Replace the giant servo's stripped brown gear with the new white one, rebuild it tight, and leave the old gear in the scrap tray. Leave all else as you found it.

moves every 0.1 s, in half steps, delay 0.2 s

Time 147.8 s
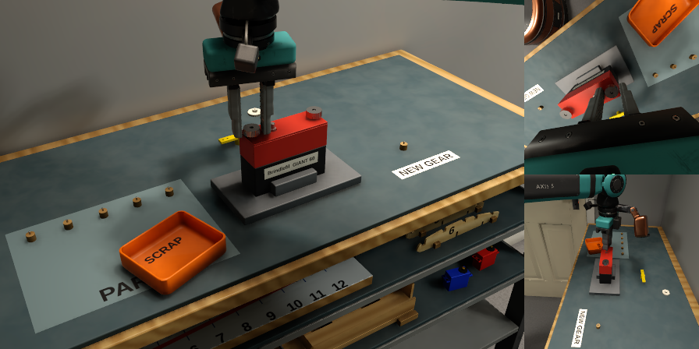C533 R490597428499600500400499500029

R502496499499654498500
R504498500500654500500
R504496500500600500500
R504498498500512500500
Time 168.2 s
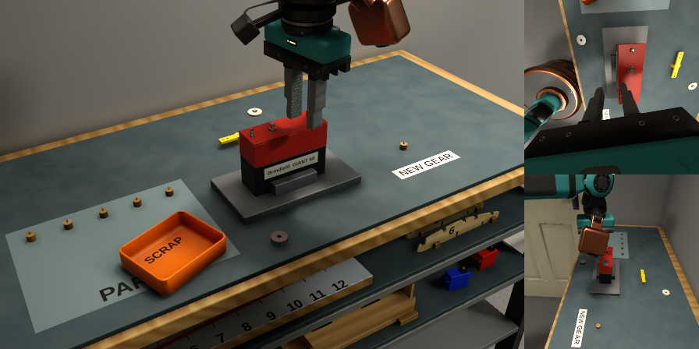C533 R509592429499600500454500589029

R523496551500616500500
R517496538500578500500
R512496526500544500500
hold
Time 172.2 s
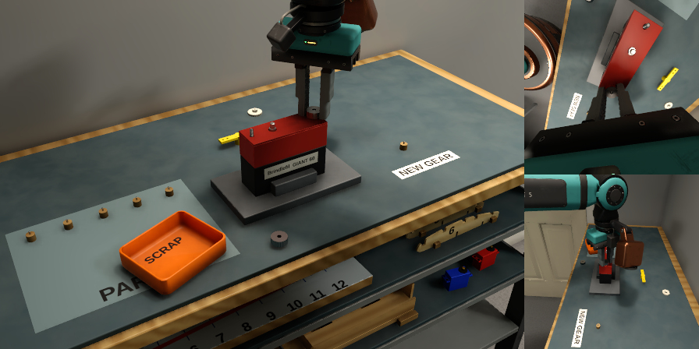C533 R513597440500600500402500520020

R502496499500344500500
R502496499500344500500
R502496499500346500500
R502496499500346500500
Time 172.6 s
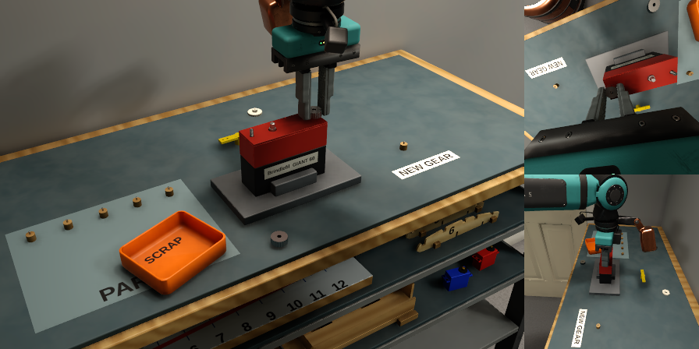C533 R513597440500600500418500442020

R504496498500346500500
R504496498500344500500
R504496498500344500500
R504496498500344500500
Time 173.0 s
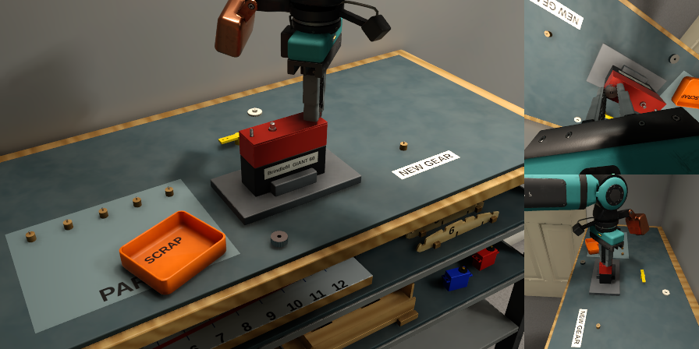C533 R513597440500600500485500401020

R502496499500344500500
R502496499500344500500
R502496499500344500500
R502496499500344500500
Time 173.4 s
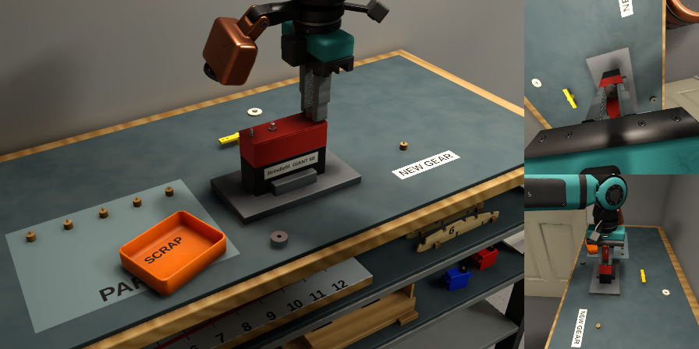C533 R513597440500600501562500422020

R502496499500344500500
R502496499500344500500
R502496499500344500500
R502496499500346500500
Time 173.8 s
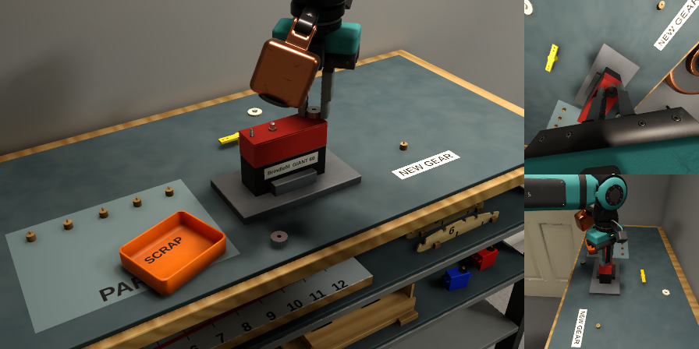C533 R513597440500600500600500491020

R502496499500352500500
R502496499500390500500
R502496499500434500500
hold
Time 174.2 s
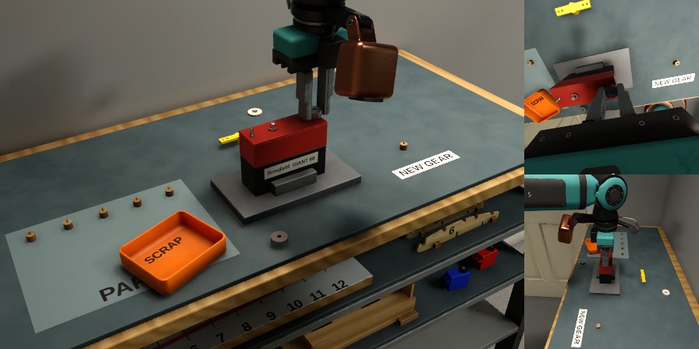C533 R513597440500600500578500563020

hold
hold
hold
R502496499500544500510
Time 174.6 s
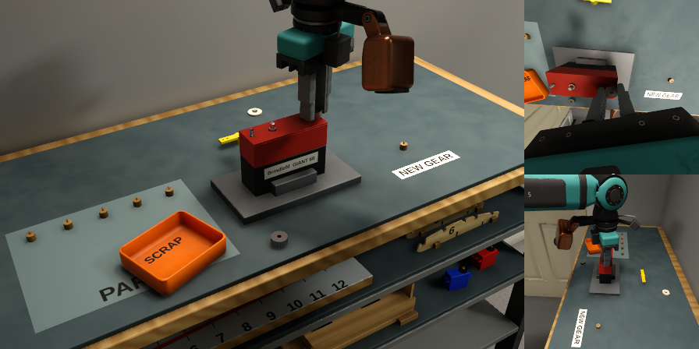C533 R513597440500600500569500572020

R502496499500590500508
R504498498500630500500
R504498498500646500500
R504498498500652500500
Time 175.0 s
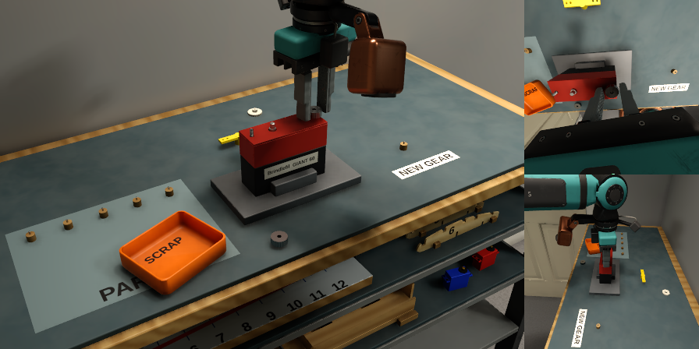C533 R513597440500600500589500546028

R504496498500654500500
R502496499500654500500
R502496499501654502500
R502498499501654502500
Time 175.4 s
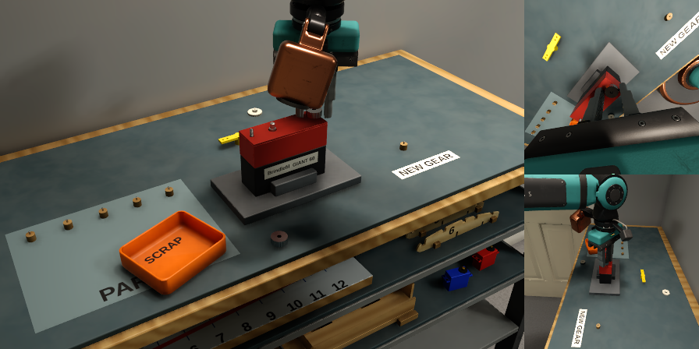C533 R513597440501600500595500468028

R504498500501656502500
R504498500501656502500
R504496498501656502500
R502496499500654500500
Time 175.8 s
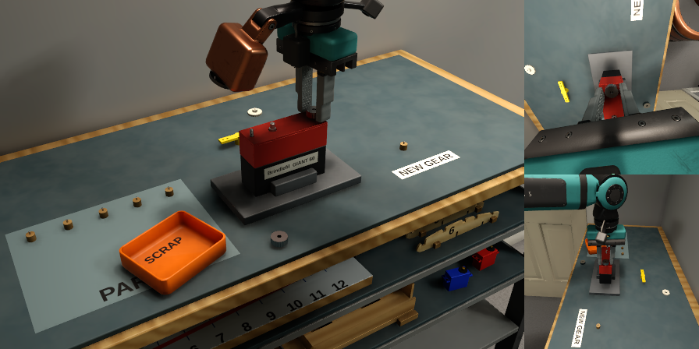C533 R513597440500600500542500409028

R502496499500654500500
R502498499500654500500
R502498499501654502500
R504498498501654502500
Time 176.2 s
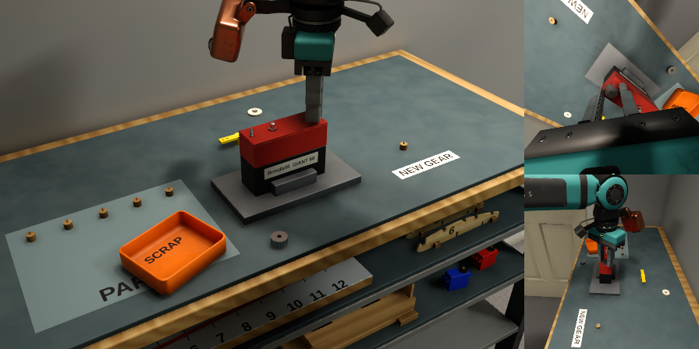C533 R513597440500600500463500407028

R504496498500654500500
R504496498500654500500
R502496499500654500500
R502498499502654499500
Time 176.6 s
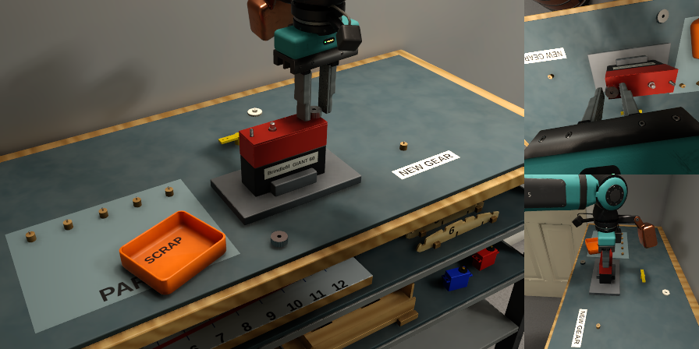C533 R513597440500600500407500462028

R502498499500654500500
R502498499500656500500
R502496499500656500500
R504496498500656500500
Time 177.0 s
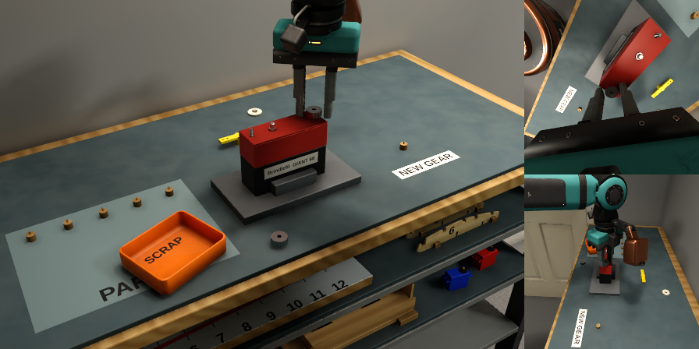C533 R513597440500600500409499541028

R502496499500654500500
R502498499500598500500
R502498499499510498500
R502498499499428498487
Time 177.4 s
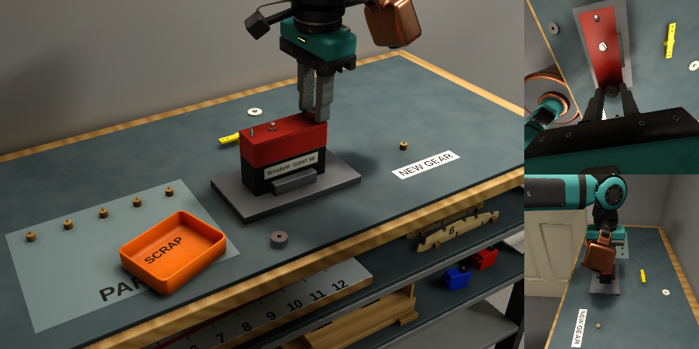C533 R513597440500600501463499593028

R504496498499376498500
R504496498500354500500
R504496498500348500500
R504496498500346500500
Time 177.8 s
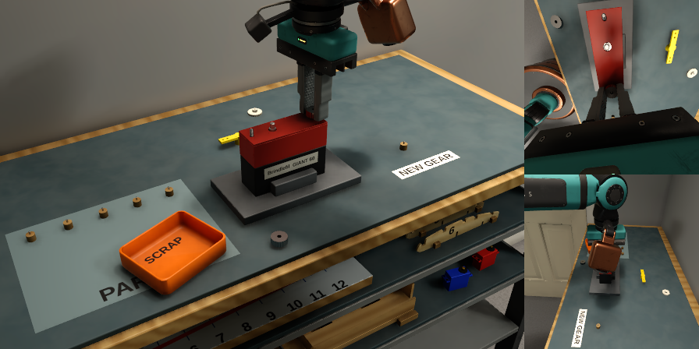C533 R513597440500600500426500568020

R502496499500346500500
R502496499500344500500
R502496499500344500500
R502496499500346500500
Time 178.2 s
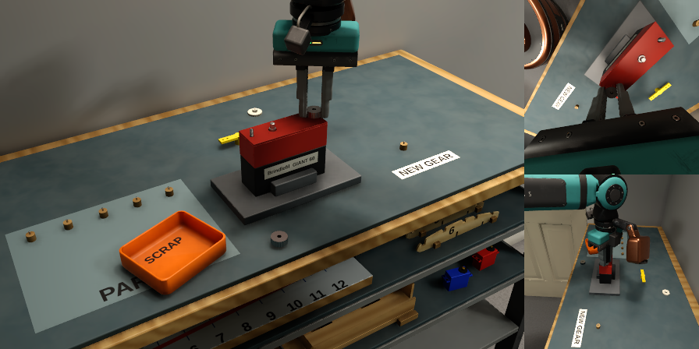C533 R513597440500600500400500494020

R502496499500346500500
R502496499500346500500
R502496499498346501500
R502496499498346501500
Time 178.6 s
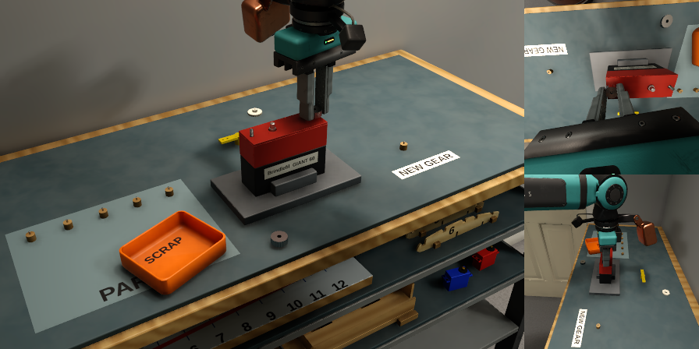C533 R513597440501600501436501423020

R502496499498346501500
R502496499498344501500
R502496499498344501500
R502496499498344501500
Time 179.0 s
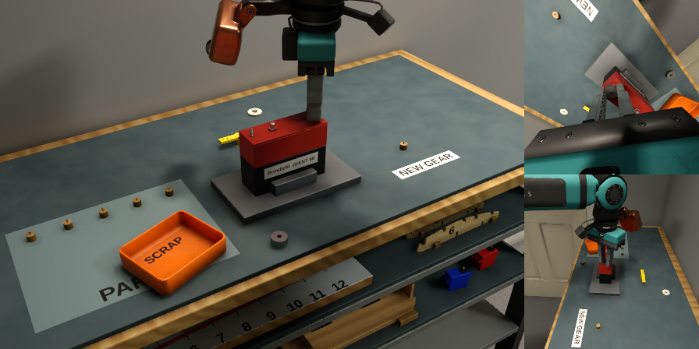C533 R513597440500600501511501401020

R502496499500346500500
R502496499500346500500
R502496499500346500500
R502496499499346498500
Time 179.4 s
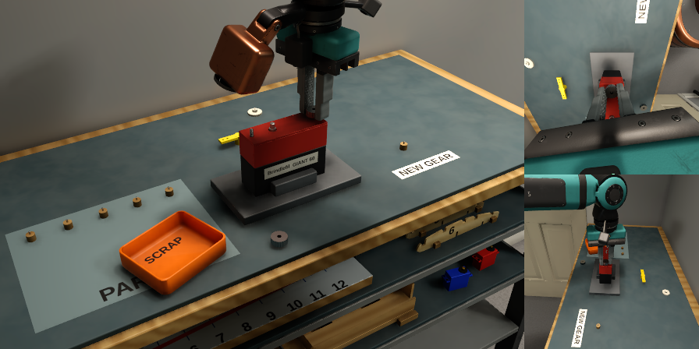C533 R513597440500600501580501440020

R504496498499346498500
R504496498499346498500
R504496498499344498500
R504496498500358500500
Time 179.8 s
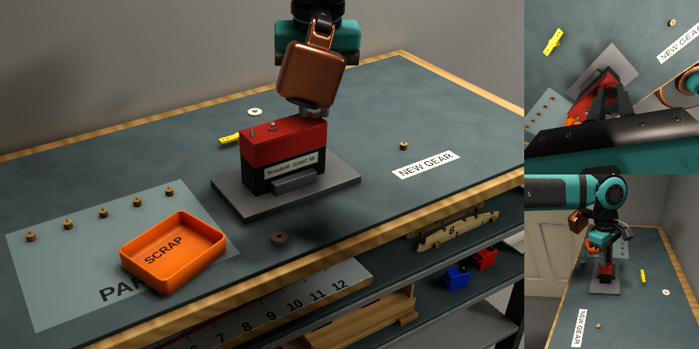C533 R513597440500600500599500516020

R504496498500398500500
hold
hold
hold
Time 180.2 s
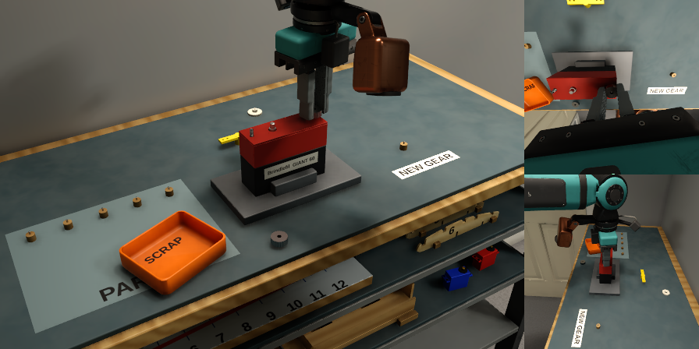C533 R513597440500600500571500570020

hold
hold
R504496498500544500510
R504496498500590500509
R504496498500630500500
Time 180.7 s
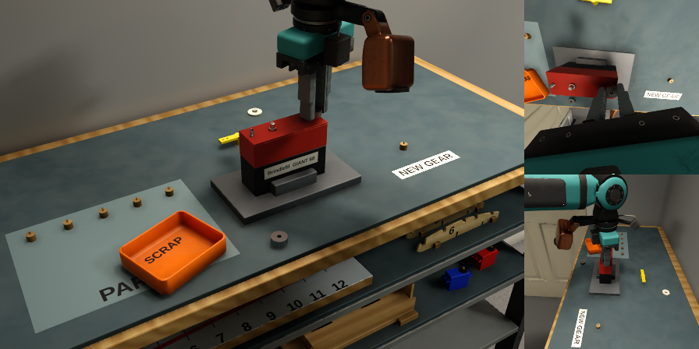C533 R513597440500600500569500572020

R502496499500648500500
R502498499500652500500
R502498499500654500500
R502498499500654500500
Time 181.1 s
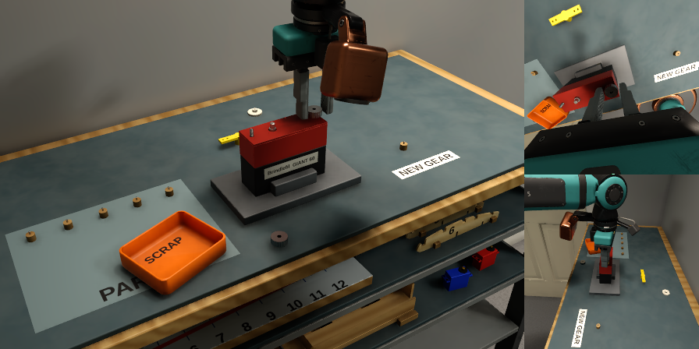C533 R513596440500600500598500518029

R502496499500654500500
R502496499501654502500
R504496498501654502500
R504498498501656502500
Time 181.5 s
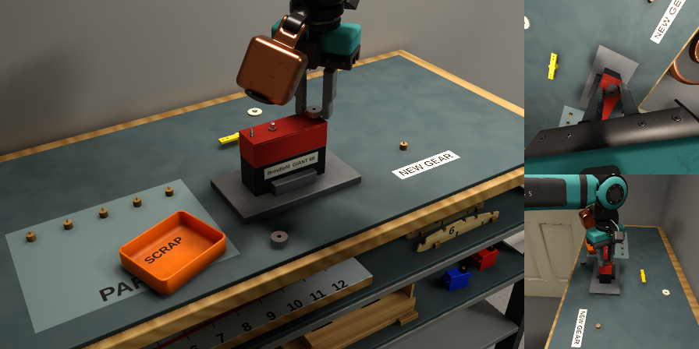C533 R513597440501600500581500441029

R504498498501656502500
R502498499501656502500
R502496499500654500500
R502496499500654500500
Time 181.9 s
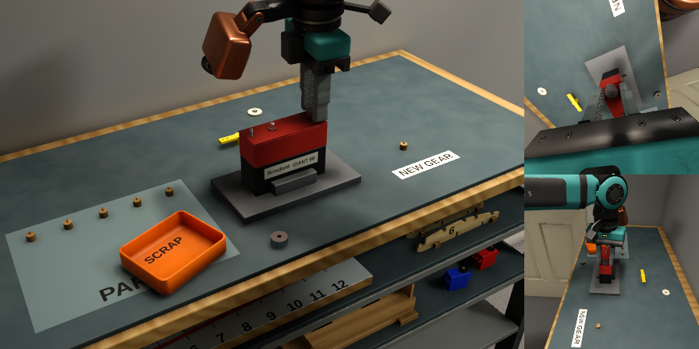C533 R513597440500600500513500401029

R502496499500654500500
R504498498502654499500
R504498498502654499500
R504498498502654499500
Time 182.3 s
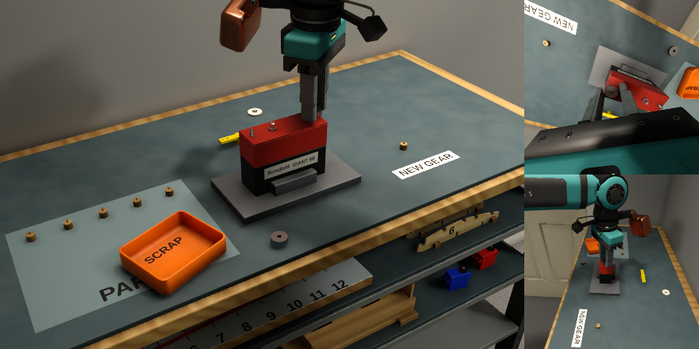C533 R513596440500600500437500422029

R502496499501654502500
R502496499501654502500
R502496499500654500500
R502496499500654500500
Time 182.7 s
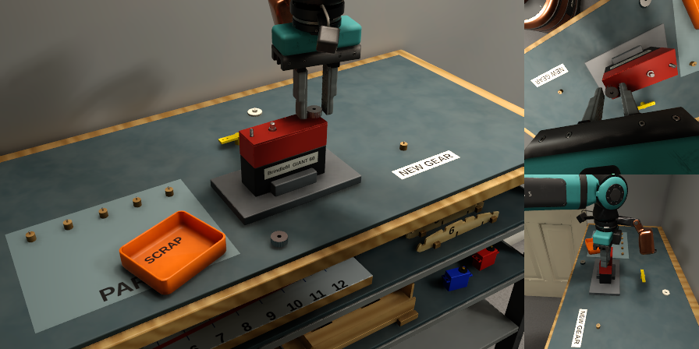C533 R513597440500600500400500491029

R502498499500656500500
R502498499500656500500
R504498498500654500500
R504496498500598500500
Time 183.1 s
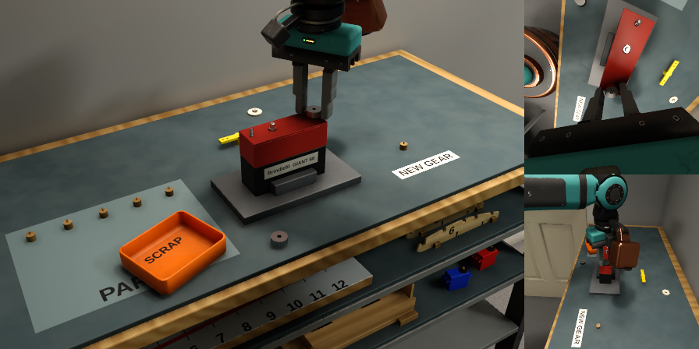C533 R513597440500600500425500566029

R504496498499510498500
R502496499499428498487
R503498501499376498500
R502498499500354500500
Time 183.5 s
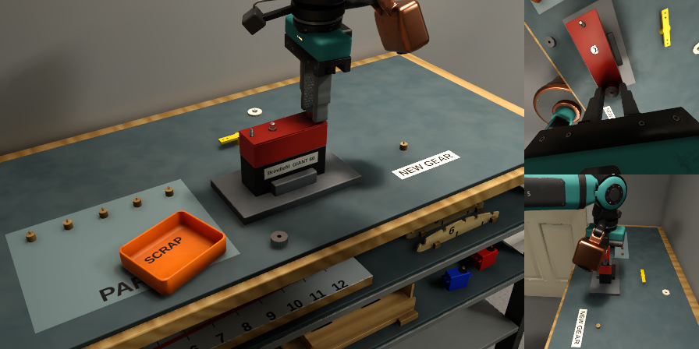C533 R513596440500600500461500592027

R502498499500348500500
R502498499500346500500
R502498499500346500500
R504498498500346500500
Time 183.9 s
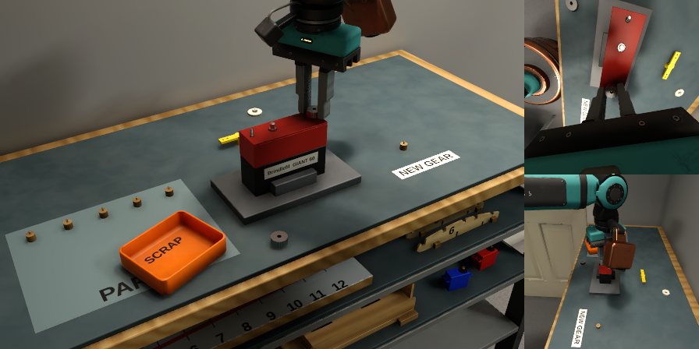C533 R513596440501600500410500543021

R504498498498346501500
R504498498498346501500
R504498498498344501500
R504498498500344500500
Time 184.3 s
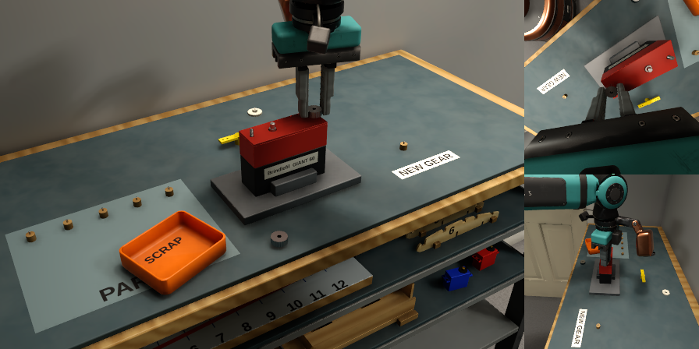C533 R513596440501600501407501464021

R504498498500344500500
R504498498498346501500
R504496498498346501500
R504496498498346501500
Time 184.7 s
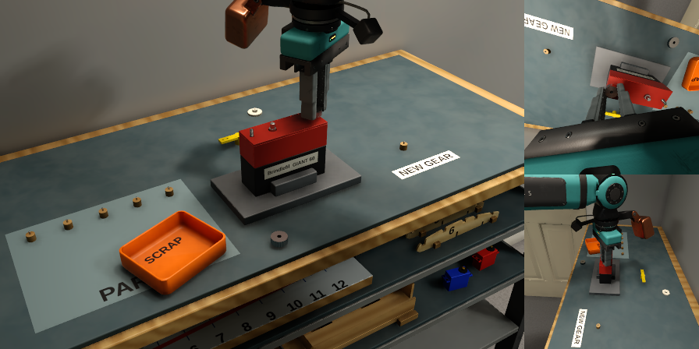C533 R513596440500600501462501408021

R504496498500346500500
R504496498499346498500
R504496498499346498500
R504496498499346498500
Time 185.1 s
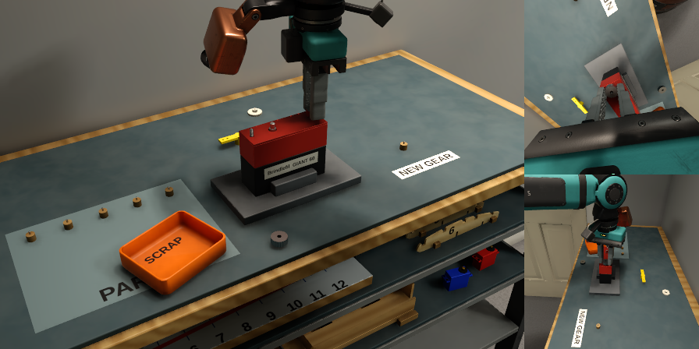C533 R513596440500600501540501408021

R504496498499344498500
R504496498499344498500
R502496499499344498500
R502496499499346498500
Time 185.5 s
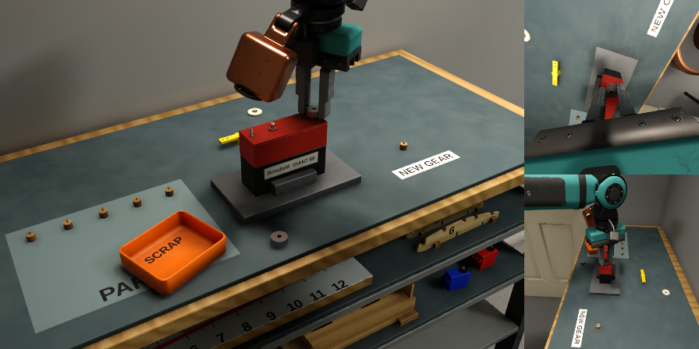C533 R513596440500600501594501466021

R502496499499346498500
R502496499499360498500
R502496499500398500500
hold
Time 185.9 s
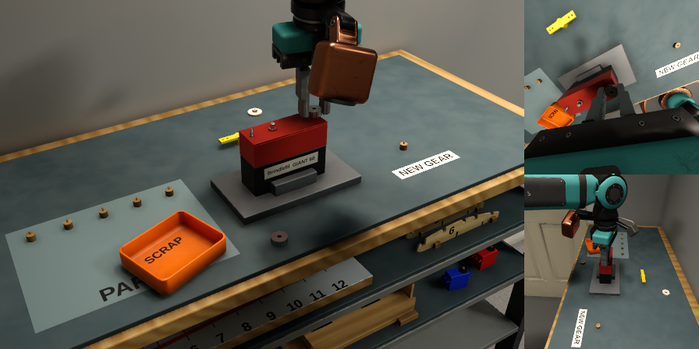C533 R513596440500600500590500545021

hold
hold
hold
hold
